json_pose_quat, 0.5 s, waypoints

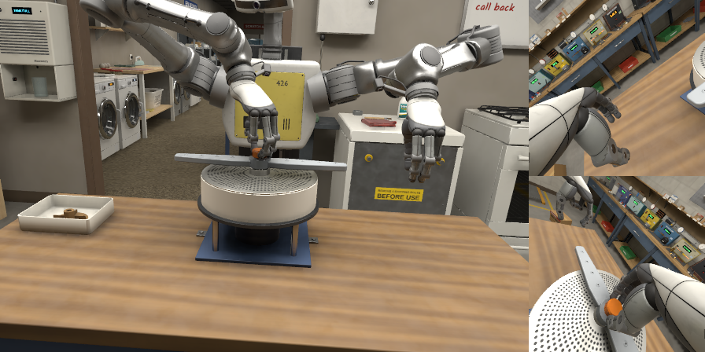R 551 5 1035, -1 0 -100, 84 55 -1, 27, tips 15 28 134, 26 71 136, 7 72 135, -11 44 71. L 581 326 1016, 0 0 -100, -100 0 0, 58, tips 13 -14 134, 25 -88 136, 7 -88 136, -11 -43 71. Base. Camera 1382 57 1245, -95 -5 -31, -6 100 4
{"right": {"position": [0.551, 0.005, 1.035], "rotation": [0.004, -0.474, -0.880, 0.001], "gripper": 0.027, "thumb": [0.015, 0.028, 0.134], "index": [0.026, 0.071, 0.136], "middle": [0.007, 0.072, 0.135], "ring": [-0.011, 0.044, 0.071]}, "left": {"position": [0.581, 0.326, 1.016], "rotation": [0.002, 0.706, -0.708, -0.001], "gripper": 0.058, "thumb": [0.013, -0.014, 0.134], "index": [0.025, -0.088, 0.136], "middle": [0.007, -0.088, 0.136], "ring": [-0.011, -0.043, 0.071]}, "base": [0.000, 0.000, 0.000]}

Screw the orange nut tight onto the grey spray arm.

{"right": {"position": [0.552, 0.006, 1.034], "rotation": [0.002, -0.789, -0.615, 0.003], "gripper": 0.010, "thumb": [0.018, 0.061, 0.122], "index": [0.023, 0.052, 0.129], "middle": [0.006, 0.055, 0.129], "ring": [-0.011, 0.044, 0.066]}, "left": {"position": [0.581, 0.326, 1.015], "rotation": [0.003, 0.705, -0.709, 0.001], "thumb": [0.012, -0.014, 0.134], "index": [0.025, -0.087, 0.136], "ring": [-0.011, -0.044, 0.071]}}
